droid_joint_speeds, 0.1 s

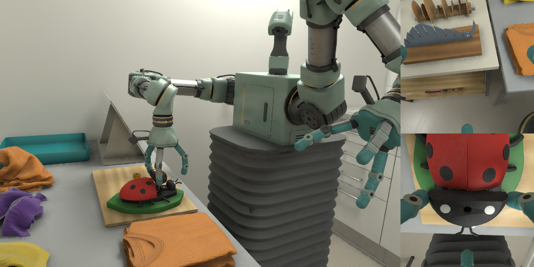R joints 94 17 -91 108 -120 107 0, 425 -15 96, -1 1 -100, -55 -84 0, 102, tips 0 -56 147, 47 30 147, -56 32 146. L joints 150 13 94 135 -63 -97 -10, 309 499 269, 79 -2 -62, 18 -95 26, 142, tips 0 82 147, 71 -41 147, -71 -41 147. Torso joints 288. Base. Camera 761 832 444, -46 -85 -24, -88 47 3

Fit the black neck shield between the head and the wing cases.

[-0.11, -0.01, -0.06, 0.00, -0.09, -0.08, 0.04, 0.39, 0.000, 0.000, 0.000, 0.000, 0.000, 0.000, 0.000, 0.000, 0.000, 0.00, 0.00, 0.00, 0.00, 0.00, 0.00, 0.00, 0.00, 0.000, 0.000, 0.000, 0.000, 0.000, 0.000, 0.000, 0.000, 0.000, 0.000, 0.000, 0.000, 0.00]
